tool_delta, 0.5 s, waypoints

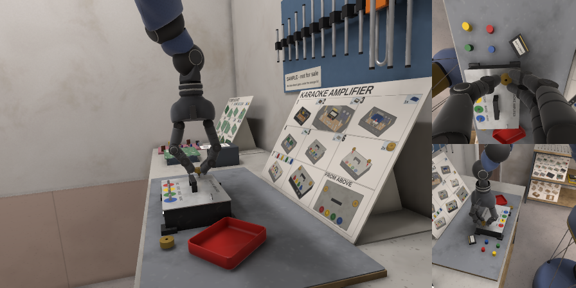R -61 158 673, -1 100 0, 99 1 11, 12, tips 0 -17 177, 15 18 178, -15 17 178. Base. Camera 252, -1 16 99, 100 7 0

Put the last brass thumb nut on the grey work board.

R514523482500500550488t500509497i500495498m500495499 B500500500
